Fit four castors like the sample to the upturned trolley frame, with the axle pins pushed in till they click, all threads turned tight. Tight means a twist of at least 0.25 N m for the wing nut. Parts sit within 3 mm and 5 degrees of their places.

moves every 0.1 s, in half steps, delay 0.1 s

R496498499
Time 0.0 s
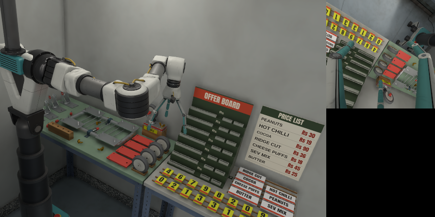C527 R527661528500600500412500548175t500404700i583548700m417548700e488593445

B501505500
B504517500
B509533500
B512545499
R482488514 B513551499
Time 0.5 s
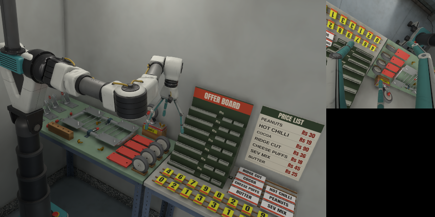C527 R522662533499600500412499548175t500404700i583548700m417548700e484593449

B512548500
B510537500
B506519500
hold
R522510482 B500497500
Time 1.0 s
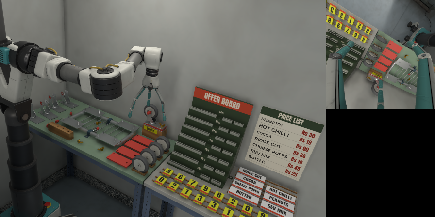C527 R503659550501600499412501548175t500404700i583548700m417548700e467593464

B500498500
B500502500
B500506500
B501508500
B502508500
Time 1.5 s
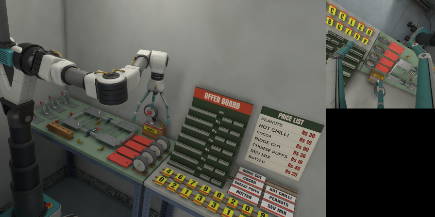C527 R507662547499600500412499548175t500404700i583548700m417548700e467593464

B502508500
B502507500
B502507500
B502507500
B502508500
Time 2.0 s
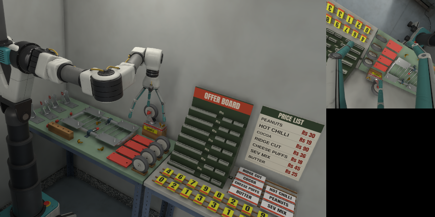C527 R503661551500600500412500548175t500404700i583548700m417548700e464593467

B502509500
B503510500
B503510500
B503510499
B502511499
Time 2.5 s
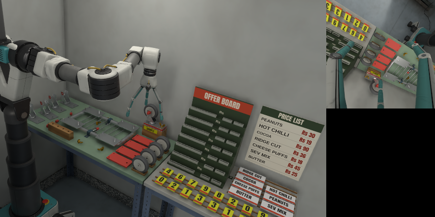C527 R499661554500600500412500548175t500404700i583548700m417548700e461593470

B503511500
B503511500
B503511500
B502511500
B503510500
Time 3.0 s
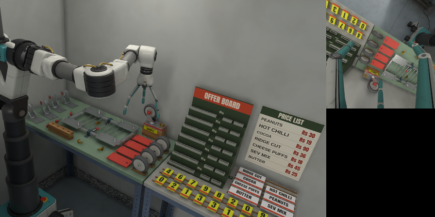C527 R495661558500600500412500548175t500404700i583548700m417548700e456593474

B503510500
B503509500
B502509500
B502509500
B502509500
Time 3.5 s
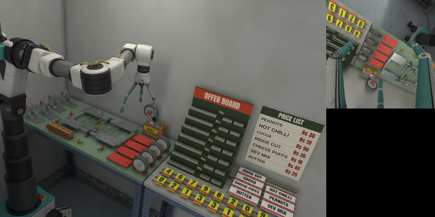C527 R491661562500600500412500548175t500404700i583548700m417548700e453593478

B502507500
B502506500
B502506500
B501506500
B501505500
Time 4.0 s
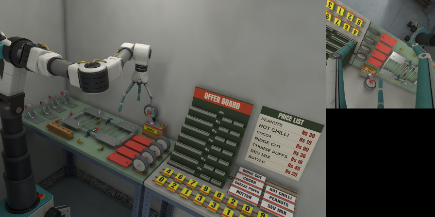C527 R488661564500600500412500548175t500404700i583548700m417548700e450593481

B501503500
B501502500
hold
hold
hold
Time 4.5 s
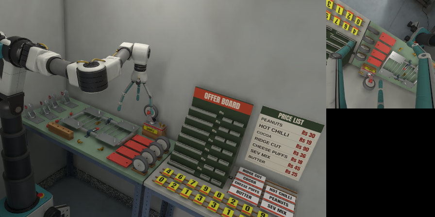C527 R487661565500600500412500548175t500404700i583548700m417548700e448593482

hold
hold
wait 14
R496506499e497494498
R496522499e496492499
R496540499e493490499
